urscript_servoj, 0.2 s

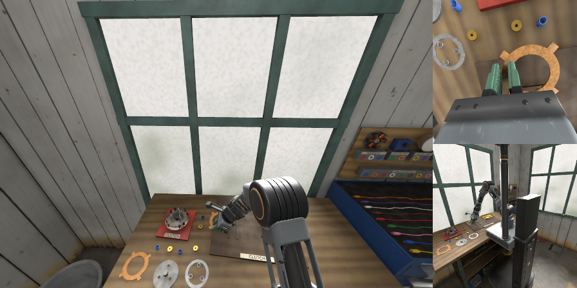R joints -13 35 113 55 35 60, 477 185 82, 5 49 -87, 100 -8 1, 15. Torso joints 574. Base. Camera 31 170 771, 89 3 -46, 4 -100 0
servoj([-0.2214, 0.6177, 1.9694, 0.9641, 0.6097, 1.0494])
rq_move(215)
set_torso([0.574])
set_base([0.000, 0.000, 0.0000])

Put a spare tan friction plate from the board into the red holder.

servoj([-0.3503, 0.6246, 1.8805, 0.9216, 0.5994, 1.2331])
rq_move(255)
set_base([0.000, 0.000, 0.0002])
